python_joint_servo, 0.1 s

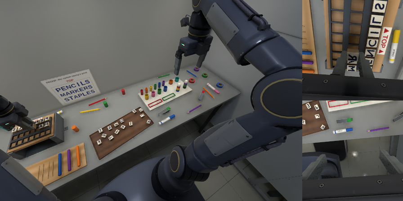R joints 27 -4 23 73 -19 107 -11, 336 -364 377, 0 0 -100, 0 -100 0, 110. L joints -6 40 -35 63 3 75 69, 560 377 137, 0 0 -100, 100 1 0, 23. Torso joints 437. Base. Camera 41 -36 648, 58 -30 -76, -46 -89 0
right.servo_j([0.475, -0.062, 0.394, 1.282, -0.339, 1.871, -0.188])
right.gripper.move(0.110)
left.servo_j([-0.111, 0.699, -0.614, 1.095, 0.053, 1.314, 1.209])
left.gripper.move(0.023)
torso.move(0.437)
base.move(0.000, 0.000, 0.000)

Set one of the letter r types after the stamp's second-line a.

left.servo_j([-0.109, 0.704, -0.613, 1.110, 0.055, 1.295, 1.208])
left.gripper.move(0.000)
